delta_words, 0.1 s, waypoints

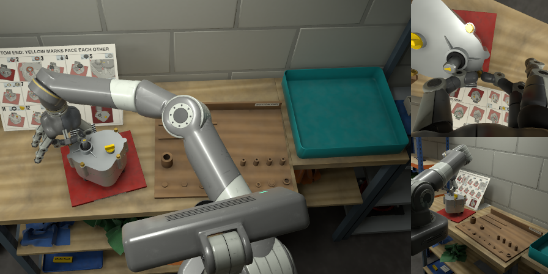R -371 1274 793, 0 100 0, -94 0 -33, 4, tips 0 -15 157, 30 104 173, 0 12 160, -30 104 172. Base. Camera 1441, 4 84 54, 100 -4 0

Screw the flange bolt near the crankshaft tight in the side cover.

R right 1 away 2 ccw 2 close 4t500500500i500501500m500498499r500501500 B500500499
